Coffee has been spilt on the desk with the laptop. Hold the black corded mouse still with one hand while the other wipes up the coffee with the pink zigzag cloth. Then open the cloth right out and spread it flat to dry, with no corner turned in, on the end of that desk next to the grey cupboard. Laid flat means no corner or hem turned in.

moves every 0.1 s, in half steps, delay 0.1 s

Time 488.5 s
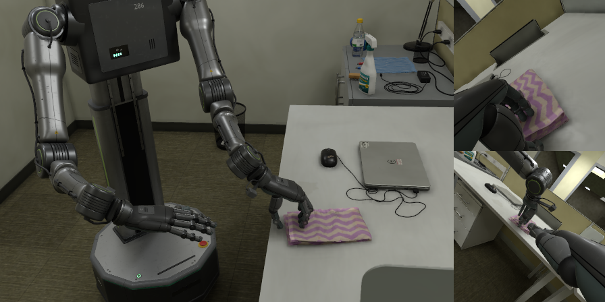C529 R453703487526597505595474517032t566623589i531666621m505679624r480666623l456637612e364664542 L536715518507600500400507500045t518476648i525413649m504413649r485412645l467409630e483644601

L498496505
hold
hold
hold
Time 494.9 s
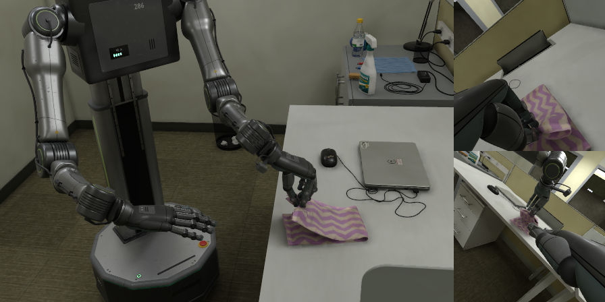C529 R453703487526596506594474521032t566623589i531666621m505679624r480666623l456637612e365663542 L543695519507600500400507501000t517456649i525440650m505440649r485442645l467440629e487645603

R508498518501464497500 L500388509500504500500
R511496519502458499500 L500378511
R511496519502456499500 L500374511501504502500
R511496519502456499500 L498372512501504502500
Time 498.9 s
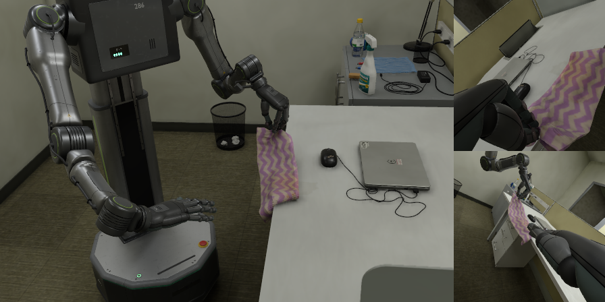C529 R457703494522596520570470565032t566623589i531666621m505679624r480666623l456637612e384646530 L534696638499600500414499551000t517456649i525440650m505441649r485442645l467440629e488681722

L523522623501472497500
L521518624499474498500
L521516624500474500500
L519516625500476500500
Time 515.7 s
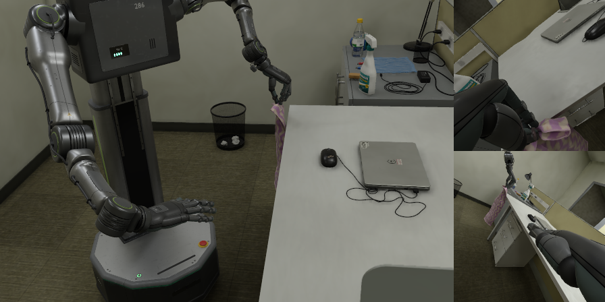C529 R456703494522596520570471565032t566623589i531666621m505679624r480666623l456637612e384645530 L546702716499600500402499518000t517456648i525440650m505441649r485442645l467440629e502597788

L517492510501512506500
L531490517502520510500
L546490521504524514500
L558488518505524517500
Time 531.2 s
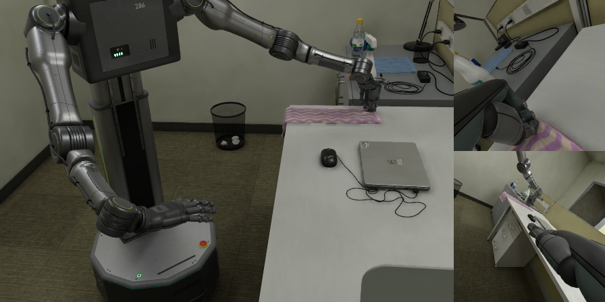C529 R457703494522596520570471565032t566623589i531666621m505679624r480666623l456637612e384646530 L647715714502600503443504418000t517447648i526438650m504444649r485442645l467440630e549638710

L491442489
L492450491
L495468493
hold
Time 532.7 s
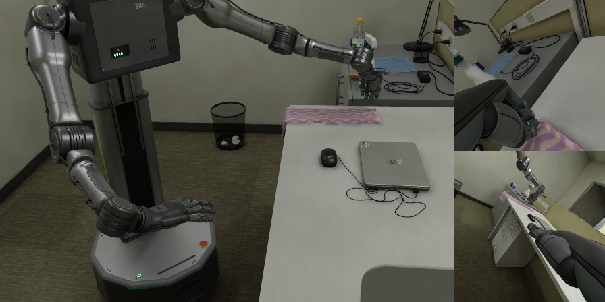C529 R456703494522596520570471565032t566623589i531666621m505679624r480666623l456637612e384646530 L647705711502600503443504418000t517450648i526438649m505440649r485439645l467436630e549635717

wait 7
Lt500498499i500502499
hold
Lm500501499
Lt500497498
L497496503t500503500i500497501m499495501r500495501l499495501
L499498507t500517501i501488501m499485501r500488500l499485501
L500498511502498499500t501523502i501476501m500470503r500474501l500474500
L503498512t500526500i499477500m500479500r500480500l501482500
L503498512501498497500i499484499m501488499r500488499l501490499
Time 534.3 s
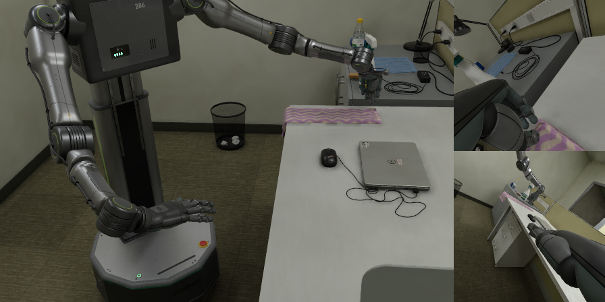C529 R456703494522596520570471565032t566623589i531666621m505679624r480666623l456637612e384646530 L647705712502600503443504418020t517464648i527426650m504424650r485426645l466421631e549634716

L503496512501498497500i499492499m500495498r500493499l501493499
L503496512t501502500i499497499
L503496512502496499500r500496500
L502498510
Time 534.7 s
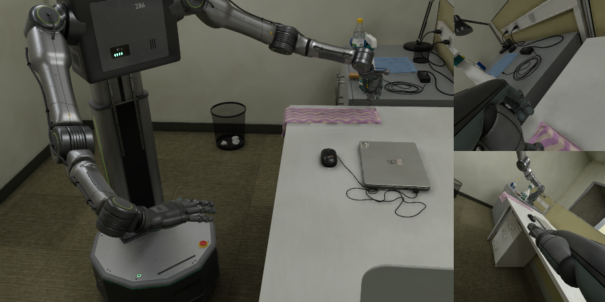C529 R456703494522596520570471565032t566623589i531666621m505679624r480666623l456637612e384646530 L648705714503600504444505417052t517480648i525409649m505410649r485410645l467407630e549634716

L502498510
L500500511502498499500
L501500513501496497500
L500504511
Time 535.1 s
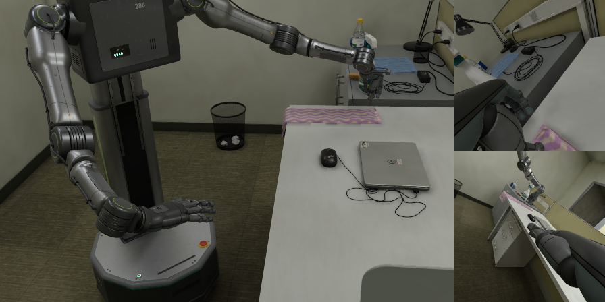C529 R456703494522596520570471565032t566623589i531666621m505679624r480666623l456637612e384646530 L649706716503600505445506417052t518479648i525409649m505410649r485409645l467406630e550634714

L500508511
L499516507
L498522505
L498528501
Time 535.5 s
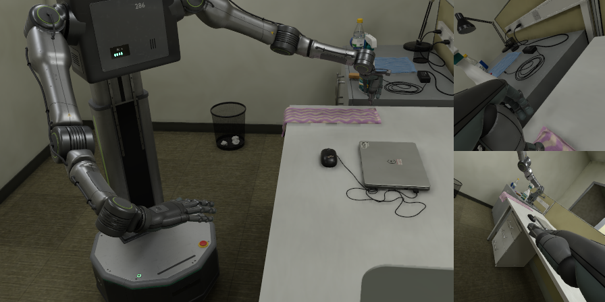C529 R456703494522596520570471565032t566623589i531666621m505679624r480666623l456637612e384646530 L650707718504600505446506416052t518479648i525409649m505410649r485409645l467406630e550634712

L496530500
L496530500
L496526500502500499500
L496520500
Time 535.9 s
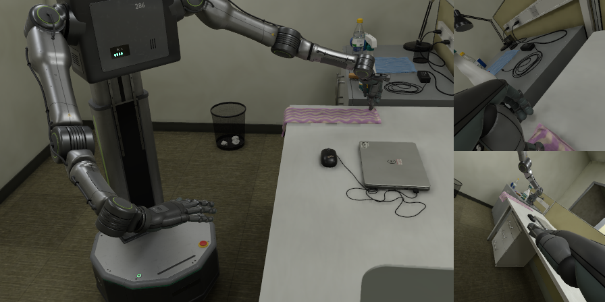C529 R456703494522596520570471565032t566623589i531666621m505679624r480666623l456637612e384646530 L650713718504600505446506416052t518479648i525409649m505410649r485409645l467406630e551635708

L496510500
hold
hold
hold
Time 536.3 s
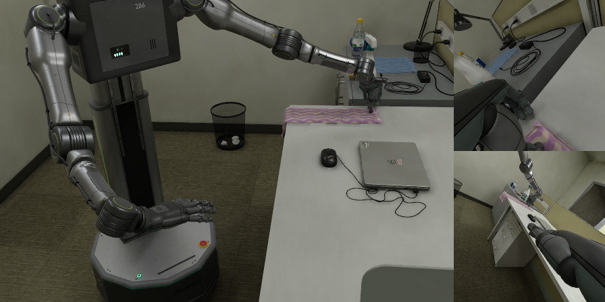C529 R456703494522596520570471565032t566623589i531666621m505679624r480666623l456637612e384646530 L650716718504600506446507416052t518479648i525409649m505410649r485409645l467406630e552635704

hold
hold
L494494501
hold
L494494501
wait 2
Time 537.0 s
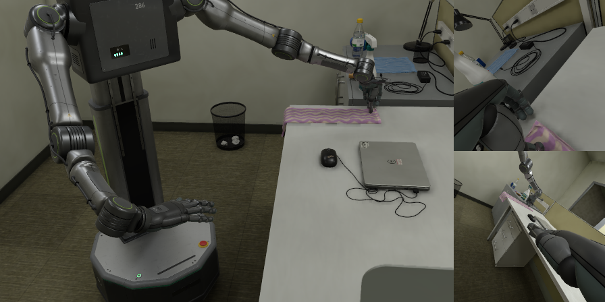C529 R456703494522596520570471565032t566623589i531666621m505679624r480666623l456637612e384646530 L650716718504600506446507416052t518479648i525409649m505410649r485409645l467406630e551636704

hold
L494500501
L494504501
L494506501
L496506500
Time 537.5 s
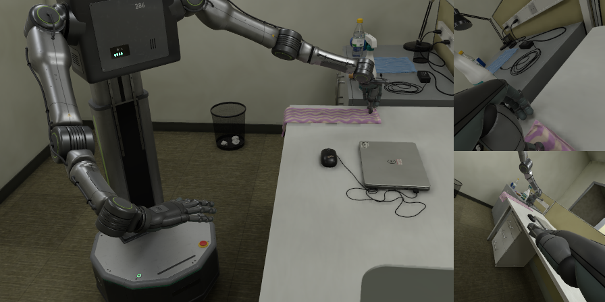C529 R456703494522596520570471565032t566623589i531666621m505679624r480666623l456637612e384646530 L650717718504600506446507416052t518479648i525409649m505410649r485409645l467406630e551636704

L496508500
L496506500
L494496501
Lt501500500
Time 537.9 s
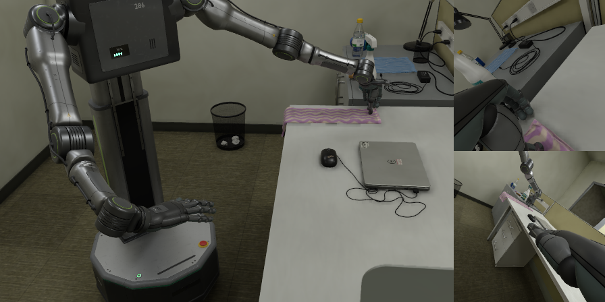C529 R456703494522596520570471565032t566623589i531666621m505679624r480666623l456637612e384646530 L650718718504600505446506416052t517479648i525409649m505410649r485409645l467406630e552635701

hold
hold
hold
hold
L495496498t500498500i500502500m500502500r500502500l500501500
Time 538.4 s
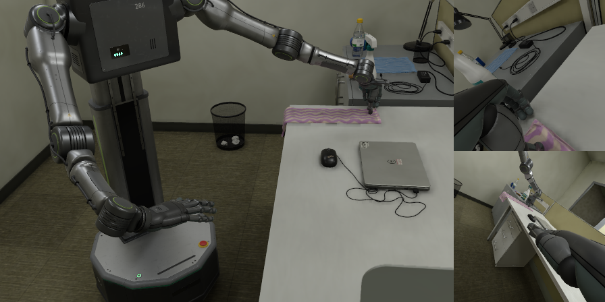C529 R456703494522596520570471565032t566623589i531666621m505679624r480666623l456637612e384646530 L650717718503600506446507416052t518479648i525409649m505410649r485409645l467406630e552635703

L491496495t500495500i500505500m500505500r500505500l500504500
L491496493r500505500
L491496493t500496500i500505500m500505500r500505500l500504500
L491496495t500496500i500505500m500505500r500505500l500505500
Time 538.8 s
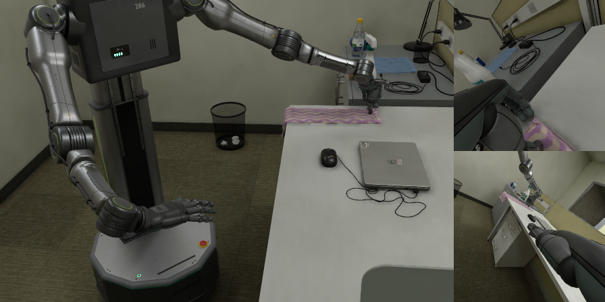C529 R456703494522596520570471565032t566623589i531666621m505679624r480666623l456637612e384646530 L649717717504600506446507416043t518475648i524414649m505414649r485414645l467410630e551636703

L491496493i500505500m500505500r500505500
L491496493t500496500i501505500m500505500r500505500l500505500
L491498493t500496500i501505500m500505500r500505500l500505500
L491496493t500497500i500505500m500505500r500505500l500505500
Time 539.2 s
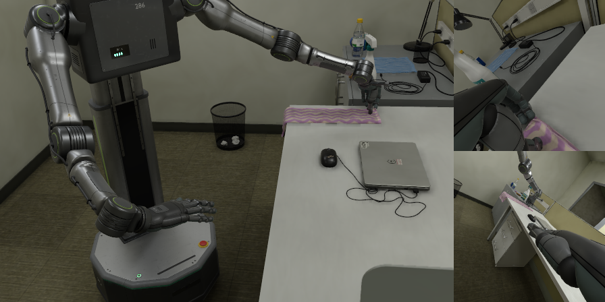C529 R456703494522596520570471565032t566623589i531666621m505679624r480666623l456637612e384646530 L648717716504600506446507416032t518471648i525420649m505421649r485420645l467416630e550637705

L491498493t500496500i500505500m500505500r500505500l500505500
L491496493t500497500i500505500m500505500r500505500l500505500
L492498492t500497500i500505500m500505500r500505500l500505500
L492496492t500497500i500505500m500505500r500505500l500506500
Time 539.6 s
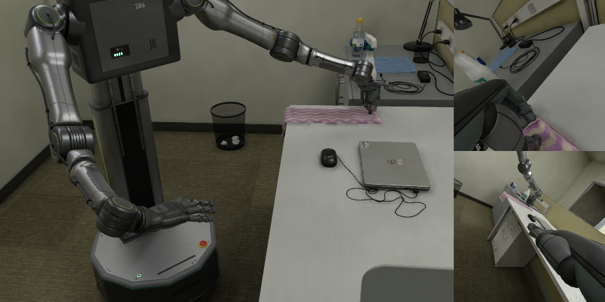C529 R456703494522596520570471565032t566623589i531666621m505679624r480666623l456637612e384646530 L648717715504600506446507416021t518466648i525426649m505427649r485426645l467422630e550638706

L491498493t500497500i500505500m500505500r500505500l500506500
L491496493t500497500i500505500m500505500r500505500l500506500
L491498493t500497500i500505500m500505500r500506500l500506500
L492496492t499497501i500505500m500505500r500506500l500506500
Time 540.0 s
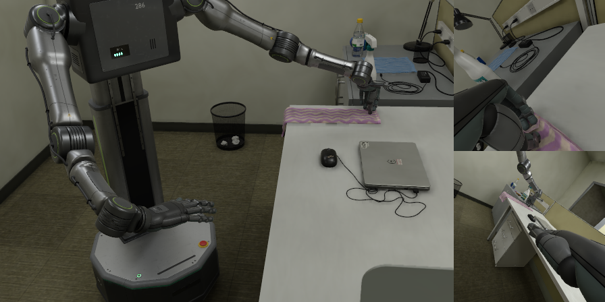C529 R456703494522596520570471565032t566623589i531666621m505679624r480666623l456637612e384646530 L647718713504600506446507416011t518462648i525433649m505433649r485433645l467430630e549639706

L493498494t499497501i500506500m500505500r500506500l501506500
L494496496t499496500i500506500m500505500r500506500l501506500
Lt500494500i500506499m500506500r500505500l500506500
Lt500494500i500506499
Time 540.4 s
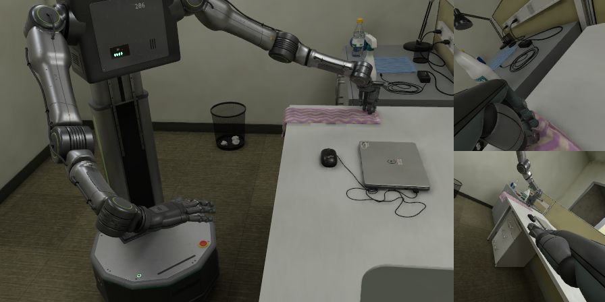C529 R456703494522596520570471565032t566623589i531666621m505679624r480666623l456637612e384646530 L646718712504600506446507416001t518457648i525438650m505439650r485440645l467437630e549639707

Lt500494500
Lt500492499
Lt500492498i499503499m500503499
Lt501484495i499507497m501505497
Lt502478492i498511496m501507496
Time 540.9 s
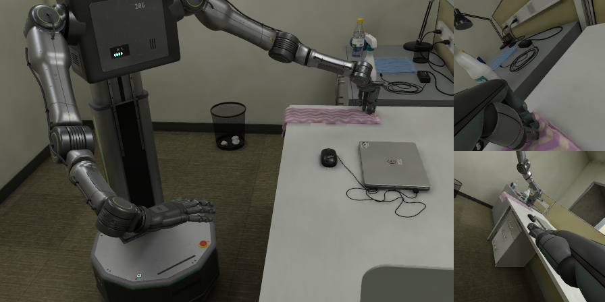C529 R456703494522596520570471565032t566623589i531666621m505679624r480666623l456637612e384646530 L646717712504600506446507416000t517455649i525442649m504441650r485442645l467440630e549639707

L495490498t503476491i498512495m501507496
L493476494
L492460492
L492444491
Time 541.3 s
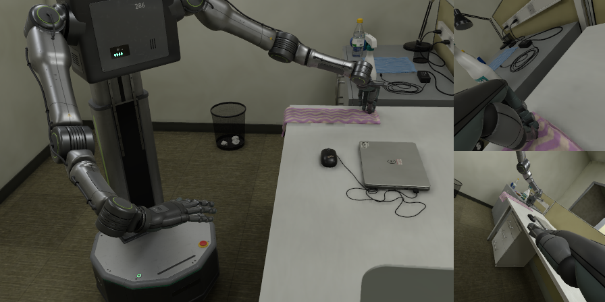C529 R457703494522596520570471565032t566623589i531666621m505679624r480666623l456637612e384646530 L646717712504600506446507416000t517453649i524442649m505441650r485442645l467440630e548639708

L491440489
L492442491
L492458492
hold
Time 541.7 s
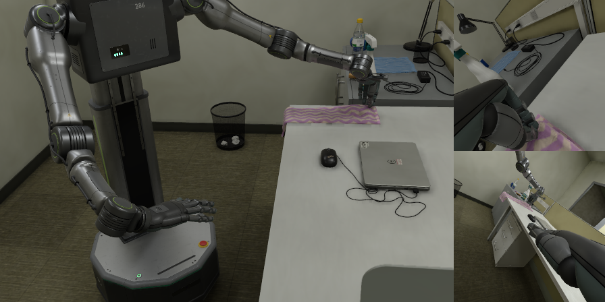C529 R456703494522596520570471565032t566623589i531666621m505679624r480666623l456637612e384646530 L645708710504600506446507416000t517453649i524441649m505441650r485442645l467440630e548637714

hold
hold
L497496499
hold
hold
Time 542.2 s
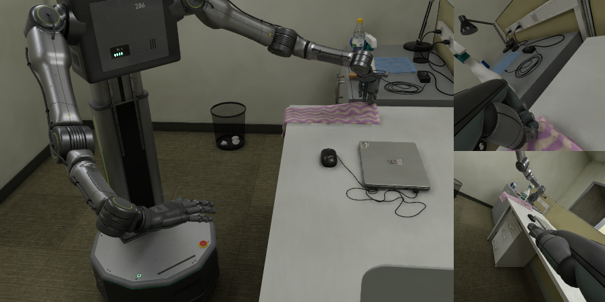C529 R456703494522596520570471565032t566623589i531666621m505679624r480666623l456637612e384646530 L645705709504600506446507416000t517453649i524441649m505441650r485442645l467440630e548636715

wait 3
L492486491498496496500
L489474479498494495500
L484458463496488491500
L480450450493486490500
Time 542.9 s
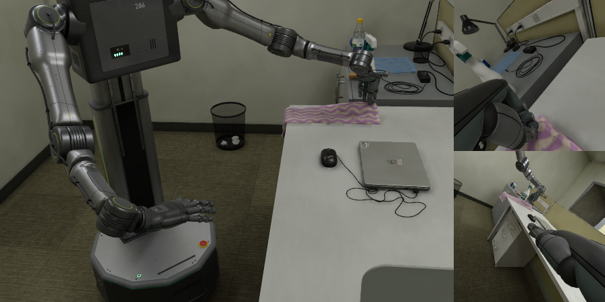C529 R457703494522596520570471565032t566623589i531666621m505679624r480666623l456637612e384646530 L644704708505600505448507415000t517453649i524441649m505441650r485442645l467440630e548636716

L477450438494484487500
L476456430495484485500
L475464423497484484500
L477474418496484482500
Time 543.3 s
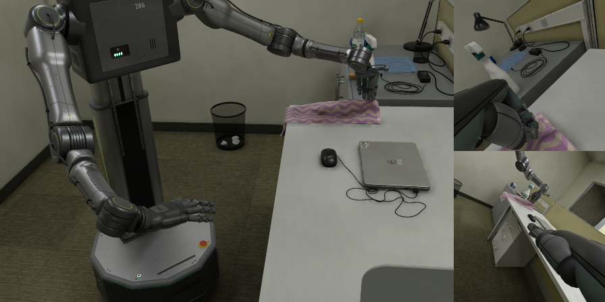C529 R456703494522596520570471565032t566623589i531666621m505679624r480666623l456637612e384646530 L641696699512599503456508411000t516453649i524441649m505441650r485442645l467440630e548637716

L478484416498482481500
L480498415499482478500
L485510415501482478500
L486520417501482478500
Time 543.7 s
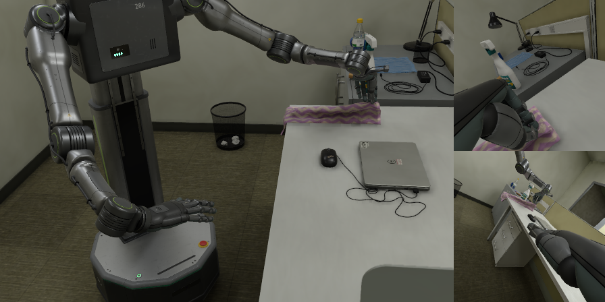C529 R456703494522596520570471565032t566623589i531666621m505679624r480666623l456637612e384646530 L639693685522597504466511407000t516453649i524441649m505441650r485442645l467440630e547642708

L490528422503480477500
L490534428505480476500
L493540433507480475500
L495544439507480475500
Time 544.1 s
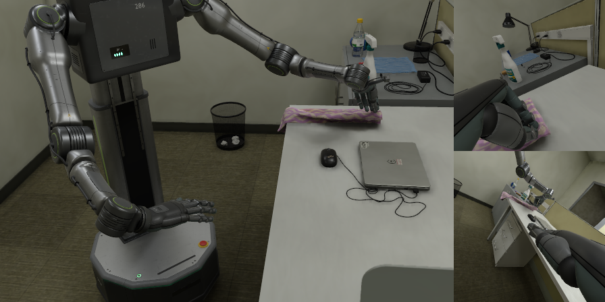C529 R456703494522596520570471565032t566623589i531666621m505679624r480666623l456637612e384646530 L638698671534594508479517404000t516453649i524441649m505441650r485443645l467440630e544649693

L497544447506482478500
L498544455505484482500
L498542461506486484500
L498540466505490487500
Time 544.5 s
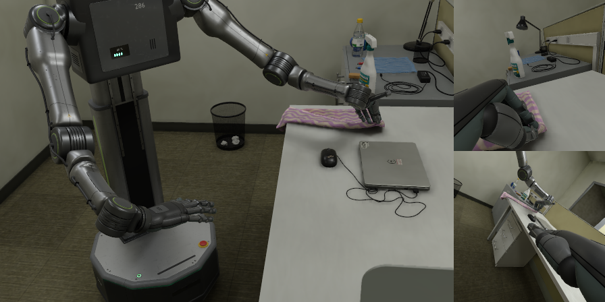C529 R456703494522596520570471565032t566623589i531666621m505679624r480666623l456637612e383646530 L638706662545588516492522403000t516453649i524441649m505441650r485442645l467440630e541651675

L498534470504492489500
L498528475503494492500
L495518485502496495500
hold
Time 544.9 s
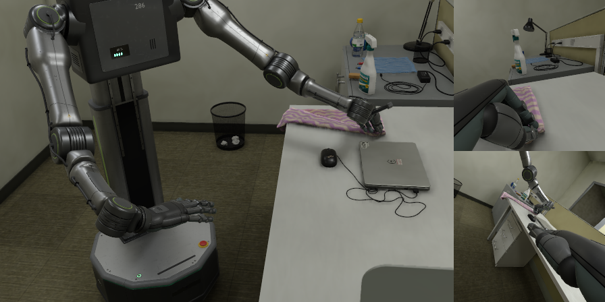C529 R456703494522596520570471565032t566623589i531666621m505679624r480666623l456637612e383646530 L639712657549584521499525403000t516453649i524441649m505441650r485443645l467440630e542646660

L494498501t504478492
hold
hold
hold
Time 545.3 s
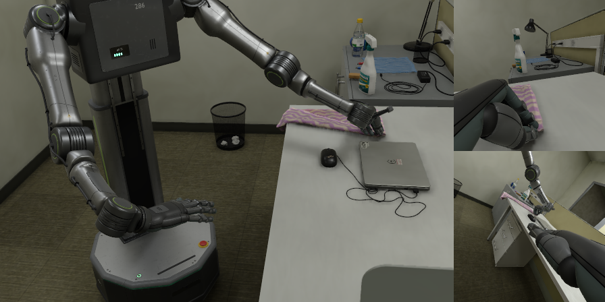C529 R456703494522596520570471565032t566623589i531666621m505679624r480666623l456637612e383646530 L639714656550584522500526403000t516453649i524441649m505441650r485443645l467440630e542643655

hold
hold
L493492503
hold
hold
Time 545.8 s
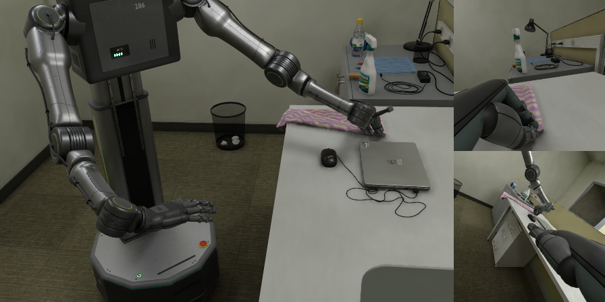C529 R457703494522596520570471565032t566623589i531666621m505679624r480666623l456637612e383646530 L639714656550584522500525403000t516453649i524441649m505441650r485443645l467440630e542644655

hold
L493494499497502499500
L492496497496504502500t503485494i500506497m500502497r500496500l500496500
L489496496493506503500t502500498i501490502m500490500r500488501l499490501
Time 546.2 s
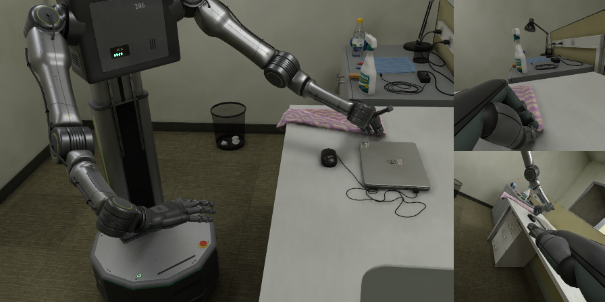C529 R456703494522596520570471565032t566623589i531666621m505679624r480666623l456637612e383646530 L639714656550584521499525403000t516453649i524441649m505441650r485442645l467440630e542644656

L491494495493508503500t501515500i501481501m500487500r500484500l499482501
L491496493491508504500t501520501i500481500m500482500r500483500l501482500
L492496492493510503500t500515501r500489499l501488499
L492496492491510504500i500494500r500493500l501494499
